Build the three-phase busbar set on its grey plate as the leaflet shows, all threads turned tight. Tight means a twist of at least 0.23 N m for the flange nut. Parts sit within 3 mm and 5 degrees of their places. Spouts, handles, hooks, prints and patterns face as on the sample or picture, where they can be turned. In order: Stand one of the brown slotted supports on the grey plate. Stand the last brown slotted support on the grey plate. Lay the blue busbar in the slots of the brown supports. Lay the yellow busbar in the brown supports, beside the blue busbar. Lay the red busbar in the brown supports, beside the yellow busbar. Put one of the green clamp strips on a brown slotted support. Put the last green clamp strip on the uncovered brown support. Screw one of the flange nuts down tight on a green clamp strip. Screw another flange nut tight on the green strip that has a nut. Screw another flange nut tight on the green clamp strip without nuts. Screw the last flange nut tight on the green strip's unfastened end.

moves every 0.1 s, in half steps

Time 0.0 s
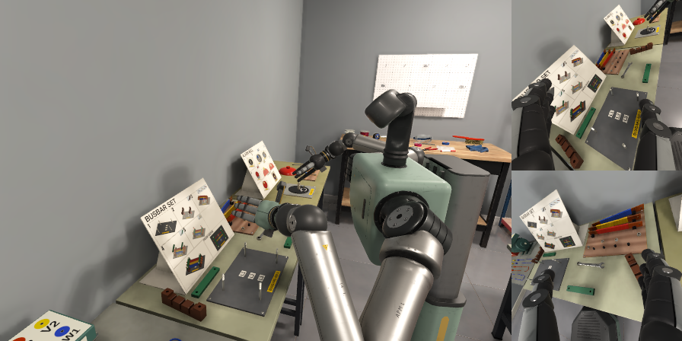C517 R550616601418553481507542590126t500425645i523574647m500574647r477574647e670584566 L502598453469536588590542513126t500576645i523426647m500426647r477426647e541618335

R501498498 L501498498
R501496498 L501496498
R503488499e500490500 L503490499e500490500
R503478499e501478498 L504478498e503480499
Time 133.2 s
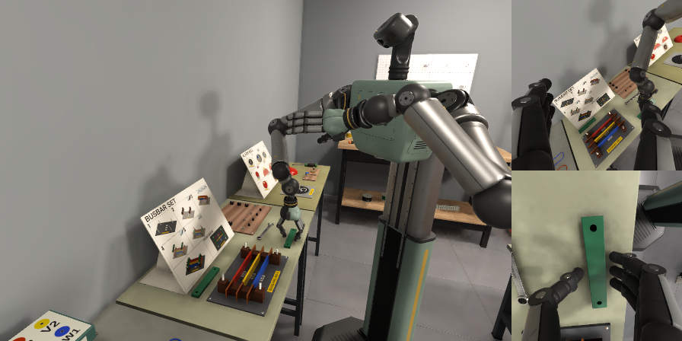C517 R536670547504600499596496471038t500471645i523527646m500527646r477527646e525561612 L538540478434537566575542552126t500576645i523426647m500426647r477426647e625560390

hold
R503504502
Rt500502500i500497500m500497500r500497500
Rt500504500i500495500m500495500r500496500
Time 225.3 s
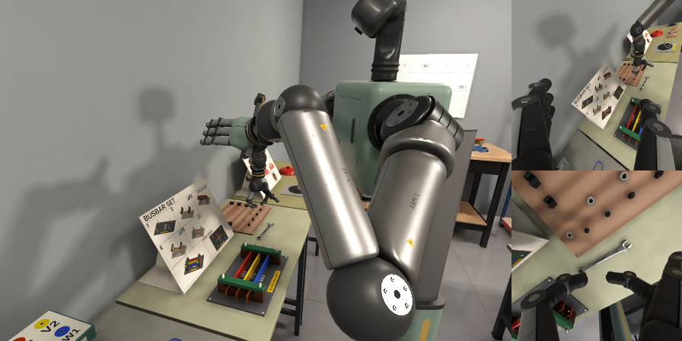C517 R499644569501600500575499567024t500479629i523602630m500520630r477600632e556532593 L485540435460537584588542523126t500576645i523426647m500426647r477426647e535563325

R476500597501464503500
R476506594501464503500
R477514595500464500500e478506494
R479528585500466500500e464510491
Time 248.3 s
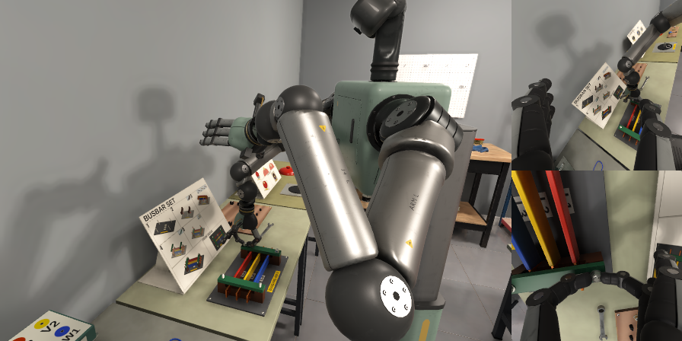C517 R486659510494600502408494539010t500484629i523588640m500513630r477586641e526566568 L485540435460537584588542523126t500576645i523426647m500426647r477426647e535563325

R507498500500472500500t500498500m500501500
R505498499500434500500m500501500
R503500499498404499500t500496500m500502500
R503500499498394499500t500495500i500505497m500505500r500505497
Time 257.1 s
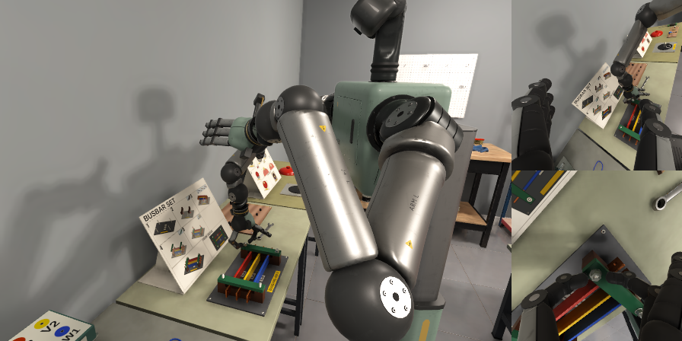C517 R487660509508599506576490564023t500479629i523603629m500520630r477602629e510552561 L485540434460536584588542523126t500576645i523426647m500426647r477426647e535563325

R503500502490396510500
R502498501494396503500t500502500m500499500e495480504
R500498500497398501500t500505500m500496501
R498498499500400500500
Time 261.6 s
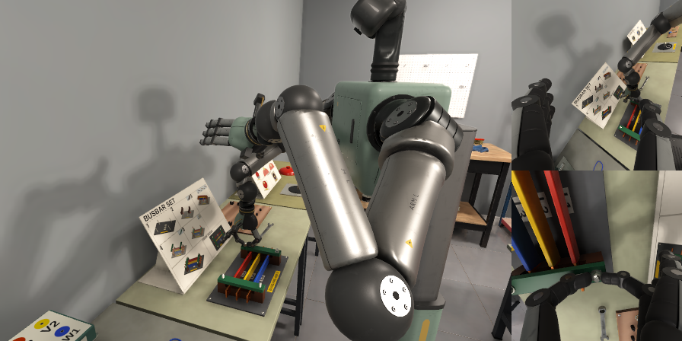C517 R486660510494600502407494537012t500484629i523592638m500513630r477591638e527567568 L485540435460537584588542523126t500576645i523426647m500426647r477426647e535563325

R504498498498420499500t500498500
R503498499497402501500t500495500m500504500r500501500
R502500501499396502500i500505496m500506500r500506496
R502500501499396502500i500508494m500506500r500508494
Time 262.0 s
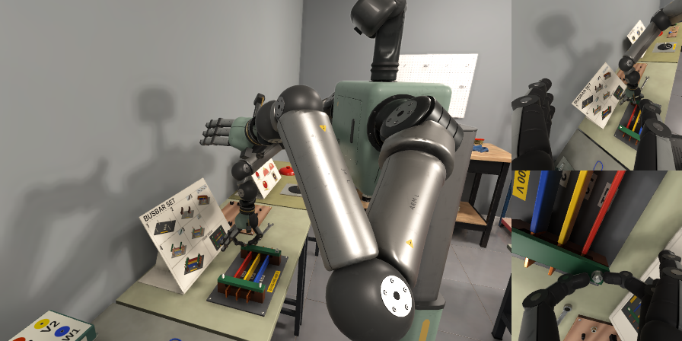C517 R487660509494600498405494470019t500480629i523592637m500517630r477593637e527564570 L485540435460537584588542523126t500576645i523426647m500426647r477426647e535563325

R501498498497396501500i500509493m500504500r500507494
R500498500498392499500m500501500r500506494e487482502
R500498500499394502500i500504497r500504496
R502498501497394501500m500499500r500503497
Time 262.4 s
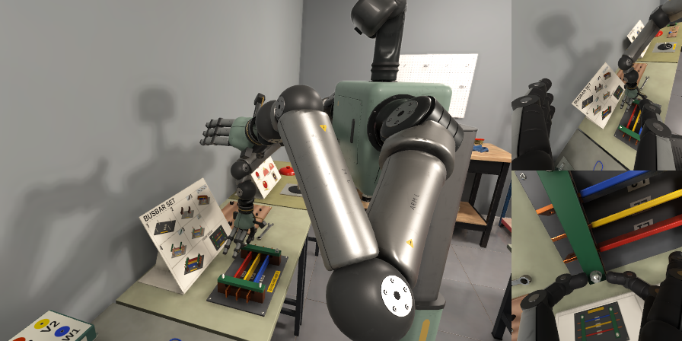C517 R486660509497600494454493411024t500479629i523601630m500520630r477600631e525561571 L485540435460537584588542523126t500576645i523426647m500426647r477426647e535563325

R504500500497396501500i500501499
R502498501493396500500t500501500
R502498501485394498500
R499498502482396494500i500503498r500501500e479484492
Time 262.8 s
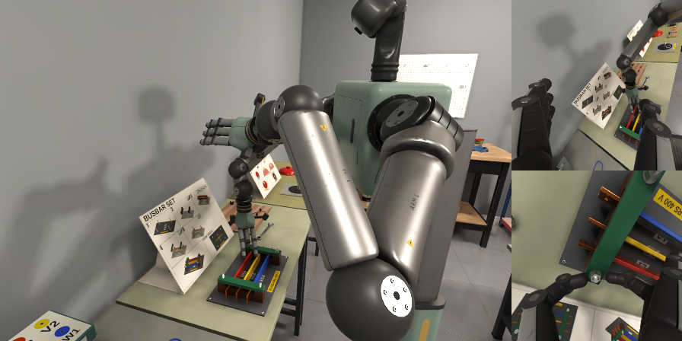C517 R487659509504599489531488406023t500479629i523600632m500520630r477602629e524558571 L485540435460536584588542523126t500576645i523426647m500426647r477426647e535563325

R500500500485396494500
R499500497490394494500i500503497
R502500497496394495500t500499501i500501499
R501500498498396499500
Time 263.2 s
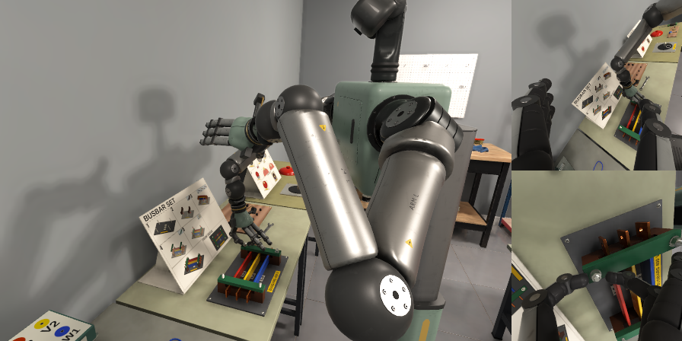C517 R487660509517598491587481455022t500480628i523603629m500520630r477603629e516556566 L485540435460537584588542523126t500576645i523426647m500426647r477426647e535563325

R501500498499396502500
R503500499500396504500e464486466
R505500499498394508500t500498501
R505500499495394513500t500498502
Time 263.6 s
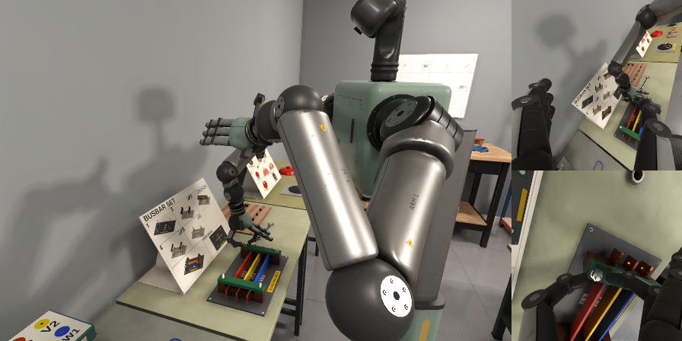C517 R487660509515599504594484530022t500480628i523603629m500520630r477603629e509553560 L485540434460537584588542523126t500576645i523426647m500426647r477426647e535563325

R506500501489394515500
R505500503489396512500
R501500503492396507500
R500500500496396502500t500504500m500497500
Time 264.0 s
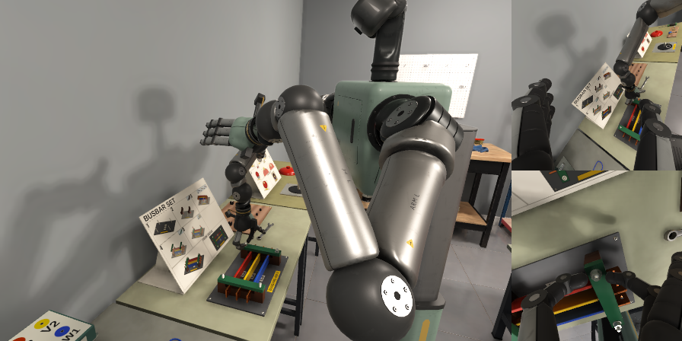C517 R487660509503600505546494589023t500478630i523603629m500519630r477603629e511550563 L485540435460537584588542523126t500576645i523426647m500426647r477426647e535563325

R502500501499394502500t500506499m500495500e487480495
R500498500500410500500
R503498502500440500500t500500499m500495500
R507498504500464500500m500495500
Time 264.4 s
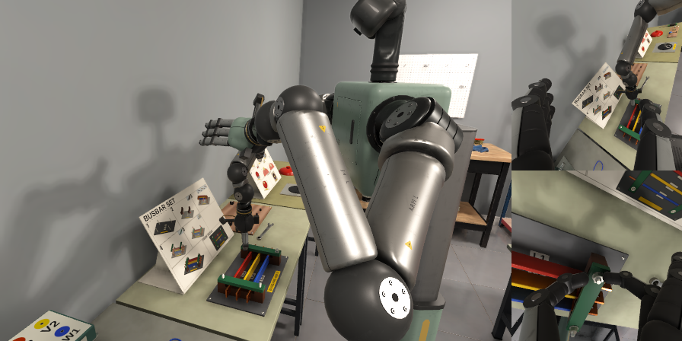C517 R486660509498600506484494598018t500480630i523603629m500516631r477603629e509547562 L485540434460536584588542523126t500576645i523426647m500426647r477426647e535563325

Rt500502498m500498499
Rt500506497i500496503m500495497r500498502
Rt500509495i500494505m500492494r500495505
Rt500511494i500494505m500491494r500492506
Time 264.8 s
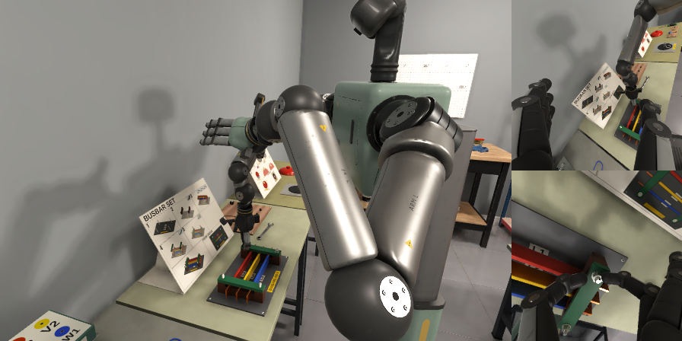C517 R486660509498600505477494597018t500478630i523600631m500514630r477601631e509546562 L485540434460537584588542523126t500576645i523426647m500426647r477426647e535563325

Ri500494505m500491496r500493506
Rt500510495i500494505m500492496r500494505
Ri500493505r500493505
Ri500493504
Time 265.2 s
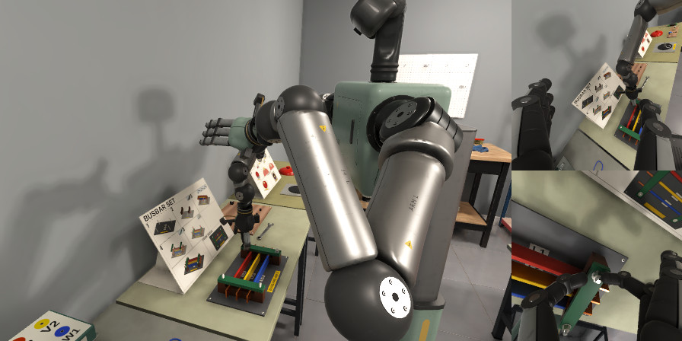C517 R486660509498600505477494597018t500478630i523593637m500514629r477593637e509546562 L485540434460536584588542523126t500576645i523426647m500426647r477426647e535563325

Ri500493504
Ri500493504r500496502
R509500508501510498500i500493504r500495503
R513502510502524497500i500493504r500495503
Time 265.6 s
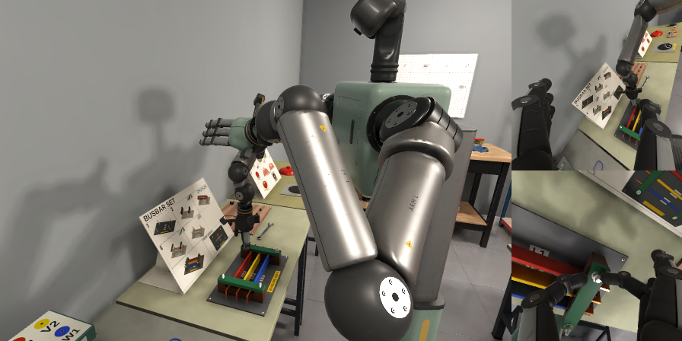C517 R486660509498600505482494598017t500478630i523583642m500513629r477586642e509546562 L485540434460536584588542523126t500576645i523426647m500426647r477426647e535563325

R513502510502550497500i500494503r500495503
R513502510503580499500m500493497r500497501
R509502508503596499500i500497501
R506502506503602499500t500510494m500494498r500499500
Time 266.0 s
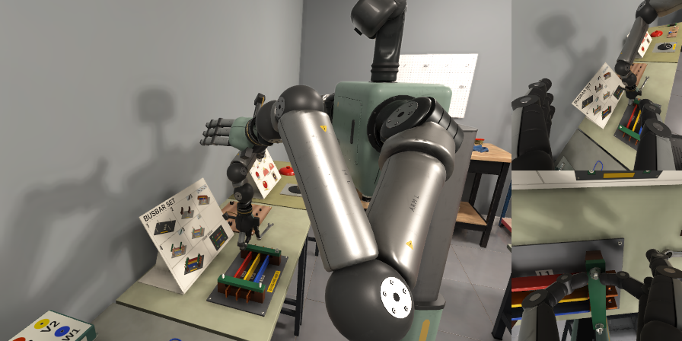C517 R488660509503600505538494592014t500479630i523578645m500511628r477582643e510549563 L485540434460536584588542523126t500576645i523426647m500426647r477426647e535563325

R503502506506604497500m500495499r500497501
R500502507512604491500t500509495r500496502
R499502509514606487500t500509495e488514477
R499502513513606485500e495512485
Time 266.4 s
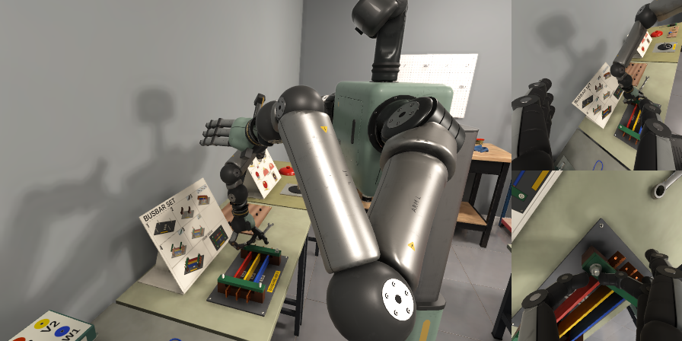C517 R488660507514599505590485541010t500481629i523578645m500508628r477578645e509553560 L485540433460536584588542524126t500576645i523426647m500426647r477426647e535563325

R500502521510606487500m500495497e509510505
R503502527506606494500t500506496
R505500531504608498500
R510500536504608498500t500509496m500496499
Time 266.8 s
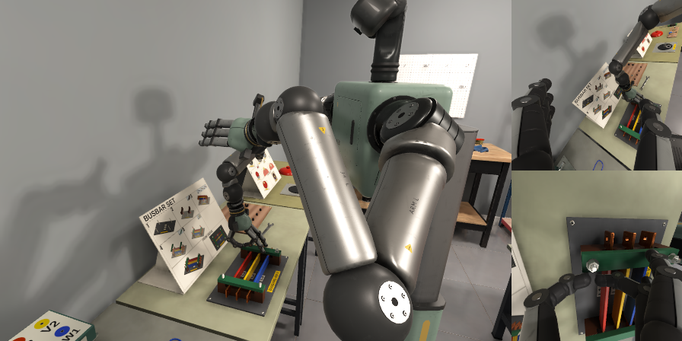C517 R486660505517598492593481469004t500483629i523578645m500505626r477578645e513555562 L485540433460536584588542524126t500576645i523426647m500426647r477426647e534563325

R510502538508608498500t500509496m500496499
R518502540510608499500t500509497m500496500
R526502543513608501500t500502500i500525484m500508505r500525484
R530500540519608504500t500500501e533502526
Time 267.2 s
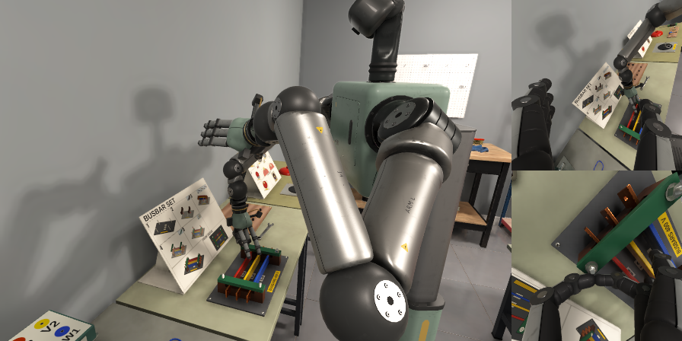C517 R484660507506599486547485413000t500490628i523589639m500506628r477589640e521557570 L484540434460536584588542523126t500576645i523426647m500426647r477426647e534563325

R529502526521606500500t500498501
R532504521518606497500t500498501m500503502
R524504507510604499500
R519504504505604499500
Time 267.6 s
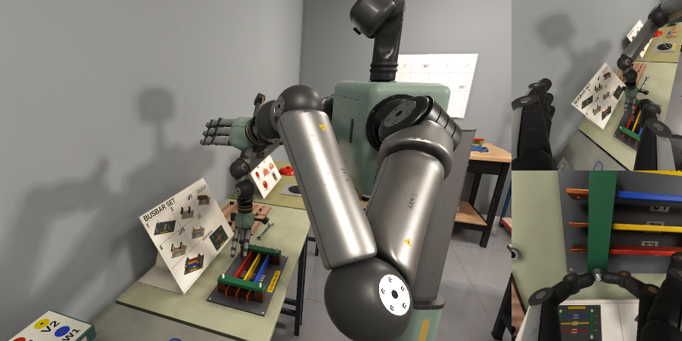C517 R487659510498600494472493404009t500487629i523602629m500515632r477602630e525559571 L485540435460537584588542523126t500576645i523426647m500426647r477426647e535563325

R512504503504602498500m500495498
R507504504503602499500t500501500m500496498e504510498
R504504505503588499500m500498499e503508499
R503504506501562498500t500499500m500500501
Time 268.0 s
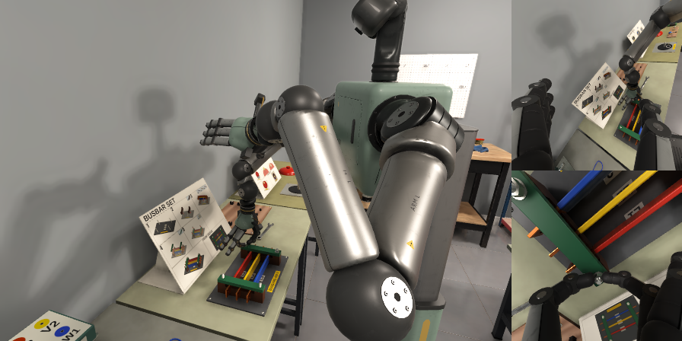C517 R487660509495600496419494441009t500488629i523602629m500515631r477602630e526562571 L485540434460536584588542523126t500576645i523426647m500426647r477426647e535563325

R503502506501534498500m500501501
R503500506502516497500m500501501
R503500506503504495500t500498500m500502500
Rt500497500m500502500
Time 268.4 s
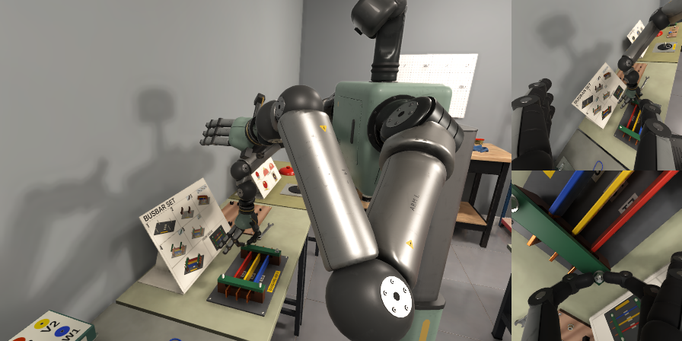C517 R487659510497600498414497449012t500486629i523602629m500517631r477602630e525563570 L485540434460536584588542523126t500576645i523426647m500426647r477426647e535563325

Rt500493500m500506500
Rt500493500m500507500
R502500501500500500500
Rm500501500
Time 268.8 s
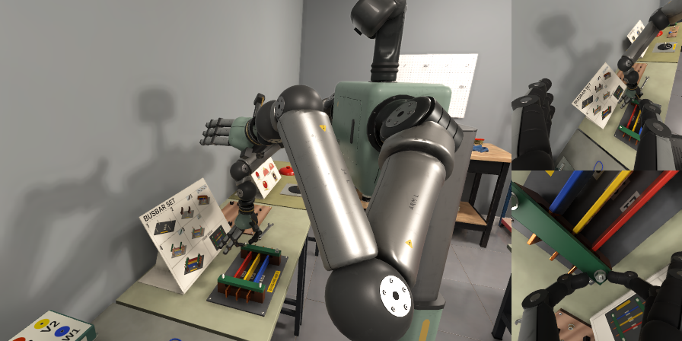C517 R487660510498600498414497449025t500480629i523602629m500523631r477602630e525563570 L485540435460537584588542523126t500576645i523426647m500426647r477426647e535563325

Rm500498500
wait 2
R500498500500490500500m500498499
R498498499500474500500m500499500
R494498499500464500500t500504500m500496500
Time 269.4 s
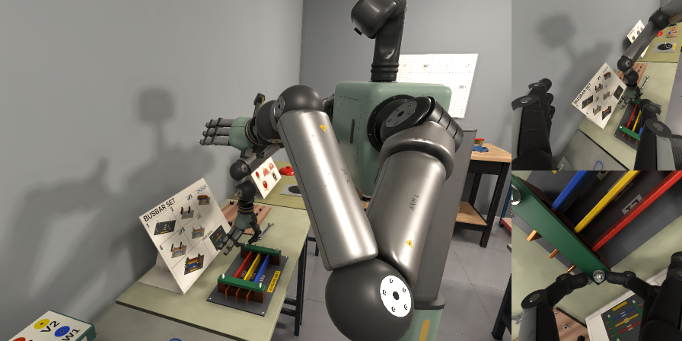C517 R487660510498600498419497442023t500479629i523602629m500520631r477602630e525563570 L485540435460537584588542523126t500576645i523426647m500426647r477426647e535563325

R494498499500462500500t500505500m500495500
R496498500503472499500m500495500
Rt500503500m500495500
R501498498500498500500t500503500m500495500
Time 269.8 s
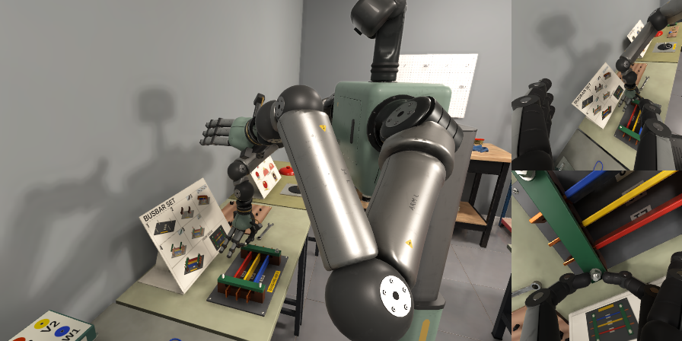C517 R486660510499600499432499427014t500483629i523602629m500515631r477602630e523562568 L485540435460537584588542523126t500576645i523426647m500426647r477426647e535563325

Rt500498500m500495500
Rm500495500
R503500499t500500499m500499499
R503500499500502500500t500509495i500497503m500488492r500498501
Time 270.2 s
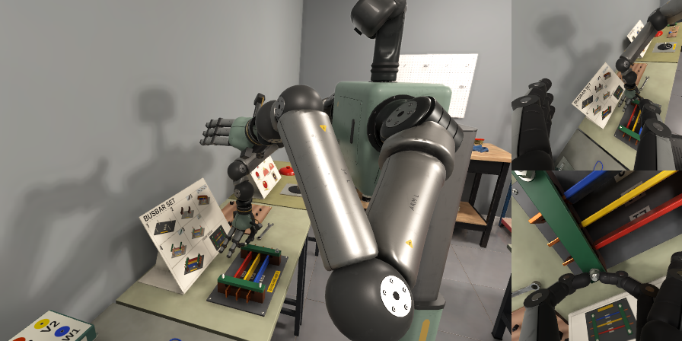C517 R486660509499600499432498427010t500483629i523602629m500511631r477602630e523562568 L485540435460537584588542523126t500576645i523426647m500426647r477426647e535563325

Rt500516491i500494505m500479484r500495504
R503500502500504500500t500519488m500474479r500494505
R503500502500506500500t500517489i500494505r500494505
R502500501500514500500t500518489i500494505m500473479r500494505
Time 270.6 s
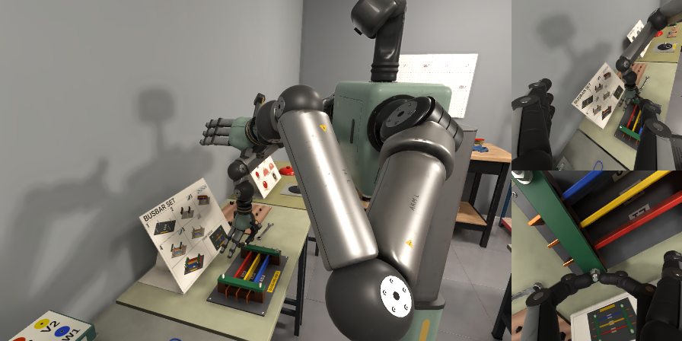C517 R486660509499600499429498430007t500485628i523596634m500510630r477596635e523562568 L485540435460536584588542523126t500576645i523426647m500426647r477426647e535563325

R502502501500522500500t500518488i500494505m500472478r500494505
R502502501502528501500i500493505r500493505
R502502501502530501500
R503502499500528500500
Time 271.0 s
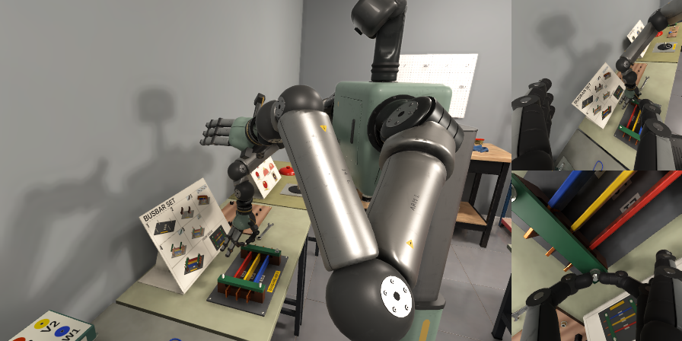C517 R486660510498600499416498446007t500485628i523589640m500510630r477587641e524563568 L485540434460536584588542523126t500576645i523426647m500426647r477426647e535563325

R503502499500528500500
R503502499500530500500i500498501r500503498
R503502499500530500500
R503502499500522500500i500498501
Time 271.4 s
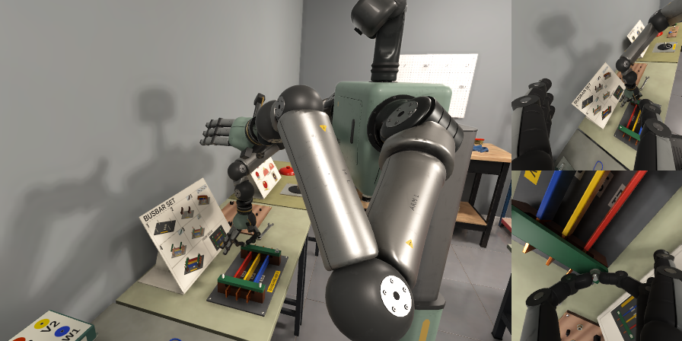C517 R486660510498600499407498464007t500485628i523587641m500510630r477586642e524564568 L485540435460537584588542523126t500576645i523426647m500426647r477426647e535563325

Ri500497502
R503502499
hold
hold
R503506499500504500500i500500499
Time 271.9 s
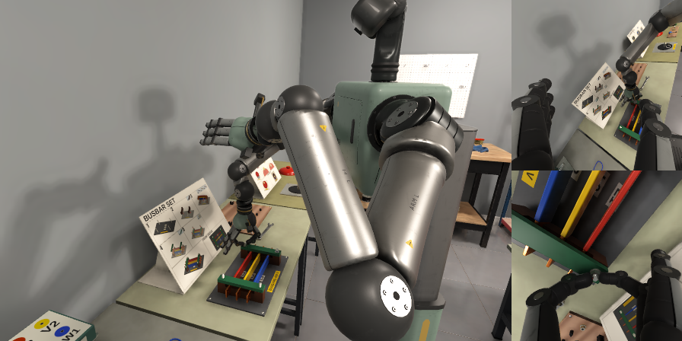C517 R486660510498600499406498466007t500485628i523585643m500510630r477587642e525564568 L485540435460537584588542523126t500576645i523426647m500426647r477426647e535563325

R503512499500508500500
R503516499500512500500
R503520499500516500500i500496502
R504524500500522500500i500494503m500472479
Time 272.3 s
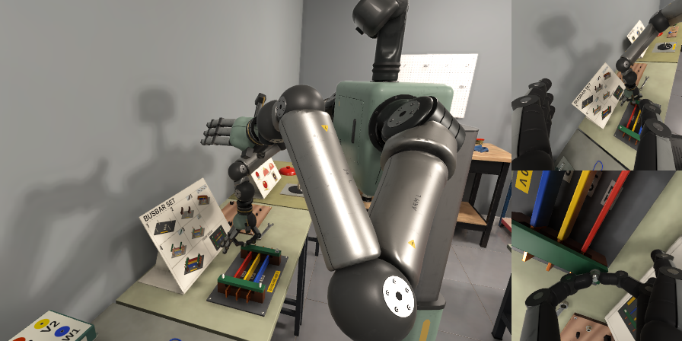C517 R486660510498600499403498476007t500485627i523583643m500510629r477587642e525565568 L486540434460536584587542523126t500576645i523426647m500426647r477426647e535563325

R504524500500532500500e500508493
R504524500501536498500
R504522500501536498500
R504522500500536500500
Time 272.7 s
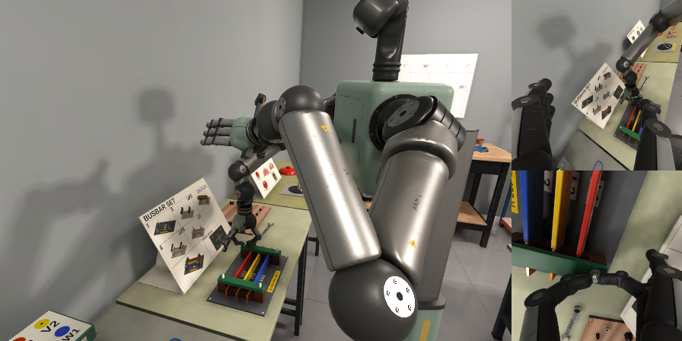C517 R486660510498600500400498500008t500485627i523579645m500510629r477587642e525565568 L486540434460536584587542523126t500576645i523426647m500426647r477426647e535564325

R504522500500538500500
R505522499501538498500
R505522499501536498500
R505522499501536498500
